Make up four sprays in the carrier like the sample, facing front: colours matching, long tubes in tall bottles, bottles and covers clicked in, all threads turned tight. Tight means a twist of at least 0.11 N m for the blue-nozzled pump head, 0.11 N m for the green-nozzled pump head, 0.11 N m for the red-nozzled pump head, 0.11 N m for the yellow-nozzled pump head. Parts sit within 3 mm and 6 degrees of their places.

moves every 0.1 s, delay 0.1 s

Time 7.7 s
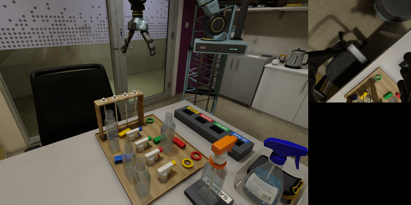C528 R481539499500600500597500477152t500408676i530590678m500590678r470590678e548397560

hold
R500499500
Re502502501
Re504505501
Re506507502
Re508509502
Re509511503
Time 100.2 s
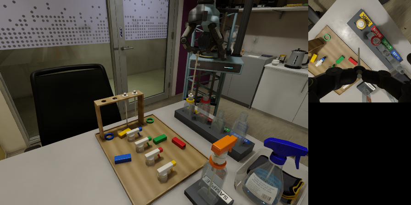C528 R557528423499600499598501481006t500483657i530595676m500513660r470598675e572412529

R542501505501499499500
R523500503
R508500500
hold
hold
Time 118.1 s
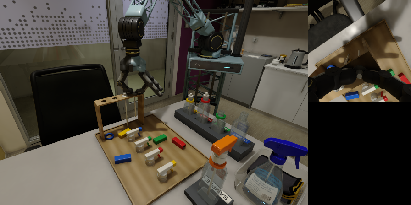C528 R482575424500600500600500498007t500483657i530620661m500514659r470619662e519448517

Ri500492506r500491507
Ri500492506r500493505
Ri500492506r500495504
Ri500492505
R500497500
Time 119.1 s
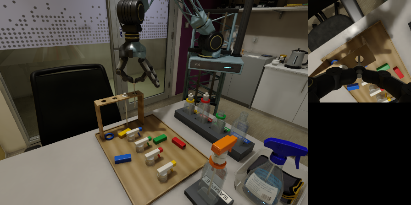C528 R482554424500600500600500498006t500483657i530602674m500513659r470606671e526439522

R502446500e514486509
R511463498
R523478495500499500500
R542492491500498500500
R557499488
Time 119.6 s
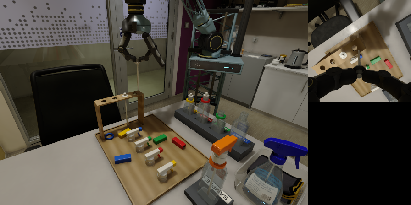C528 R492537422500600499600500499006t500483657i530601674m500513659r470606672e535432524

R566505486501498500500
R567508486501498500500
R567509486500498499500
R567509487500498499500e518492491
R567509487500498499500e516494490
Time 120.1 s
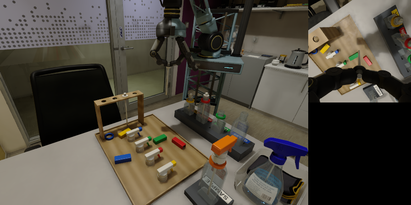C528 R527541416500600500600500502006t500483657i530601674m500513659r470606672e547425520

R567509486500498499500e517495487
R567508486500498499500e518496485
R567509486500498500500e517497483
R567510486500498500500
R565509486500498499500
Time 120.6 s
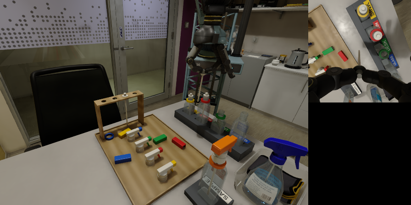C528 R563546409499600500600501506006t500483657i530601674m500513659r470606672e557423511

R557508488500498499500
R545506491
R526503495
R509501499499499499500
hold
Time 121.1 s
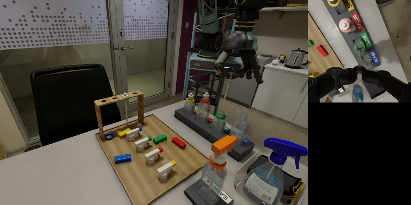C528 R583548405500600500600500508006t500483657i530601674m500513659r470606672e562424505

hold
R500500499500500500500
hold
R499502500
R499505501498500498500
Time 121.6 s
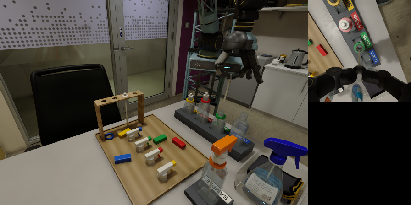C528 R582549405500600500600500508006t500483657i530601674m500513659r470606672e562424505

R499507501
R499508501
R500510499
R500513499
R499519501
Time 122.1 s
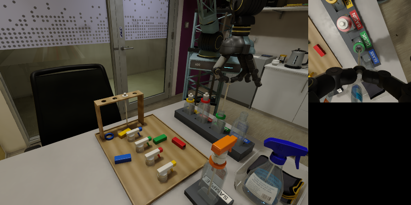C528 R582554405502600498600498508006t500483657i530601674m500513659r470606672e560425504

R500527501
R500536500
R500544500
R500546500e488519477
R501541500
